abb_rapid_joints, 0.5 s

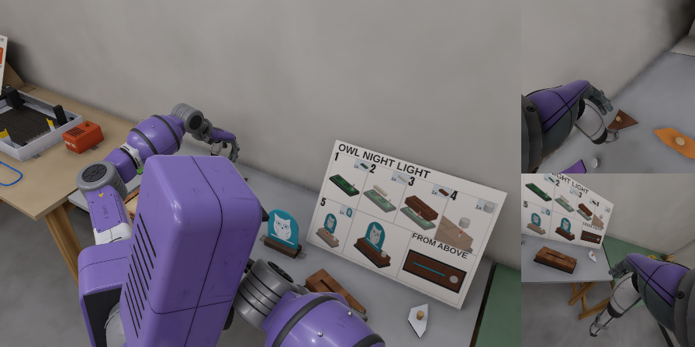R joints 155 26 -78 132 -85 100 -74, 355 -10 244, 0 0 -100, 100 0 0, 96, tips 15 -12 123, 21 106 124, 4 106 125, -13 107 122. L joints 115 103 -74 76 90 -62 -1, 385 684 125, 0 0 -100, -91 -42 0, 38, tips 15 -20 124, 24 -73 125, 6 -73 125, -10 -40 66. Torso joints 348. Base. Camera 145 -329 892, 26 74 -62, 94 -35 -2
T_ROB_R: MoveAbsJ [155.3,26.3,-77.8,132.0,-85.4,100.1,-74.3], vmax, fine, tool0;
T_ROB_R: g_MoveTo 96.0;
T_ROB_R: Set_thumb [14.9,-12.0,123.1];
T_ROB_R: Set_index [21.1,105.6,124.2];
T_ROB_R: Set_middle [3.9,106.3,125.3];
T_ROB_R: Set_ring [-12.5,106.7,121.6];
T_ROB_L: MoveAbsJ [115.2,102.5,-74.1,76.5,89.9,-62.4,-0.9], vmax, fine, tool0;
T_ROB_L: g_MoveTo 37.9;
T_ROB_L: Set_thumb [15.0,-20.1,124.2];
T_ROB_L: Set_index [23.6,-72.7,125.3];
T_ROB_L: Set_middle [6.5,-73.3,125.3];
T_ROB_L: Set_ring [-10.0,-40.2,66.1];
Set_torso [347.8];
Set_base [0.0,0.0,0.0];

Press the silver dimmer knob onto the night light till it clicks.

T_ROB_L: MoveAbsJ [113.1,103.2,-82.2,59.5,98.3,-53.4,-11.0], vmax, fine, tool0;
T_ROB_L: Set_thumb [15.1,-19.9,124.2];
T_ROB_L: Set_index [23.7,-72.9,125.4];
T_ROB_L: Set_middle [6.4,-73.4,125.3];
T_ROB_L: Set_ring [-10.0,-40.7,65.9];
Set_base [0.1,0.0,0.0];
